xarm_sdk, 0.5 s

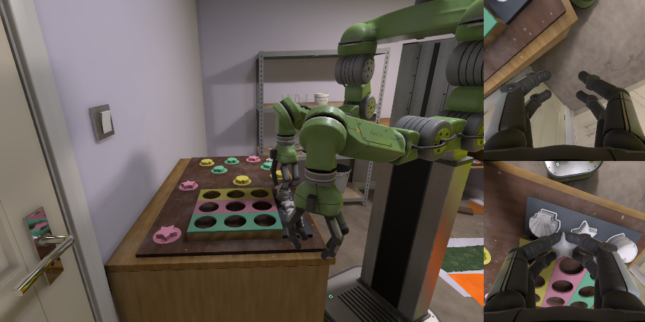R 457 -106 97, 0 -1 -100, 10 100 -1, 6, tips 18 -13 144, 18 10 143, -18 20 146, -18 -22 147. L 581 197 105, 0 0 -100, -51 86 0, 41, tips 19 29 146, 18 -29 147, -18 -30 147, -18 29 147. Base. Camera 903 541 456, -39 -86 -33, -91 42 -3
right.set_servo_cartesian([457.1, -105.5, 97.3, -179.4, -0.1, 174.5])
right.set_gripper_position(41)
right.move_thumb(18.2, -12.6, 143.6)
right.move_index(18.4, 9.6, 142.9)
right.move_middle(-18.4, 20.4, 146.1)
right.move_ring(-18.4, -21.7, 146.6)
left.set_servo_cartesian([581.3, 196.8, 105.2, -179.9, -0.2, -149.6])
left.set_gripper_position(278)
left.move_thumb(18.6, 28.7, 146.5)
left.move_index(18.4, -28.5, 146.7)
left.move_middle(-18.4, -29.6, 147.0)
left.move_ring(-18.4, 28.9, 146.7)
base.move(0.0, 0.0, 0.0)

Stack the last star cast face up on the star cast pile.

right.set_servo_cartesian([460.5, -58.7, 97.6, -179.8, -0.3, 174.0])
right.set_gripper_position(27)
right.move_thumb(18.2, -11.7, 143.2)
right.move_index(18.4, 7.8, 142.1)
right.move_middle(-18.4, 7.9, 141.8)
right.move_ring(-18.4, -8.4, 142.5)
left.set_servo_cartesian([581.3, 197.2, 104.8, -179.9, -0.2, -149.6])
left.set_gripper_position(277)
left.move_thumb(18.6, 28.8, 146.5)
left.move_index(18.4, -28.8, 146.8)
left.move_middle(-18.4, -29.4, 147.0)
left.move_ring(-18.4, 28.5, 146.6)
base.move(-0.2, -0.1, 0.0)
